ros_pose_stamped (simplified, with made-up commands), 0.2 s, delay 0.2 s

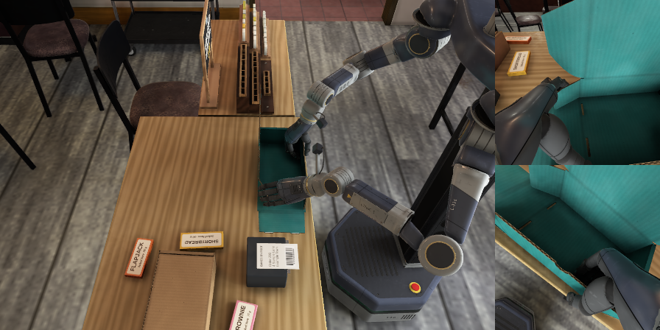R 441 -90 822, -30 14 -94, 95 11 -29, 16, tips 15 31 125, 21 62 126, 4 62 125, -12 62 121, -27 65 110. L 516 75 855, 1 -58 -81, -99 -13 8, 96, tips 15 36 106, 21 -130 107, 4 -131 108, -13 -131 104, -31 -125 83. Base. Camera 667 824 1843, -2 -65 -76, -100 3 0
right_pose: {position: {x: 0.4406, y: -0.0904, z: 0.8219}, orientation: {x: -0.663, y: -0.729, z: 0.053, w: 0.160}}
right_gripper: {position: 0.0156}
right_thumb: {thumb_x: 0.0153, thumb_y: 0.0314, thumb_z: 0.1245}
right_index: {index_x: 0.0209, index_y: 0.0619, index_z: 0.1256}
right_middle: {middle_x: 0.0040, middle_y: 0.0620, middle_z: 0.1247}
right_ring: {ring_x: -0.0122, ring_y: 0.0625, ring_z: 0.1214}
right_little: {little_x: -0.0275, little_y: 0.0651, little_z: 0.1095}
left_pose: {position: {x: 0.5165, y: 0.0752, z: 0.8550}, orientation: {x: 0.723, y: -0.619, z: 0.204, w: 0.228}}
left_gripper: {position: 0.0960}
left_thumb: {thumb_x: 0.0151, thumb_y: 0.0364, thumb_z: 0.1061}
left_index: {index_x: 0.0211, index_y: -0.1298, index_z: 0.1069}
left_middle: {middle_x: 0.0035, middle_y: -0.1307, middle_z: 0.1082}
left_ring: {ring_x: -0.0127, ring_y: -0.1307, ring_z: 0.1044}
left_little: {little_x: -0.0309, little_y: -0.1253, little_z: 0.0829}
base: {forward: 0.0000, left: 0.0000, turn_left: 0.000}

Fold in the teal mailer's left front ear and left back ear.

right_pose: {position: {x: 0.4406, y: -0.0904, z: 0.8216}, orientation: {x: -0.663, y: -0.729, z: 0.053, w: 0.160}}
right_gripper: {position: 0.0019}
right_thumb: {thumb_x: 0.0154, thumb_y: 0.0390, thumb_z: 0.1246}
right_index: {index_x: 0.0209, index_y: 0.0531, index_z: 0.1258}
right_middle: {middle_x: 0.0040, middle_y: 0.0557, middle_z: 0.1257}
right_ring: {ring_x: -0.0122, ring_y: 0.0556, ring_z: 0.1215}
right_little: {little_x: -0.0276, little_y: 0.0564, little_z: 0.1096}
left_pose: {position: {x: 0.5169, y: 0.0748, z: 0.8542}, orientation: {x: 0.722, y: -0.620, z: 0.206, w: 0.227}}
left_thumb: {thumb_x: 0.0137, thumb_y: 0.0349, thumb_z: 0.1073}
left_index: {index_x: 0.0212, index_y: -0.1290, index_z: 0.1072}
left_ring: {ring_x: -0.0127, ring_y: -0.1306, ring_z: 0.1044}
left_little: {little_x: -0.0310, little_y: -0.1259, little_z: 0.0832}
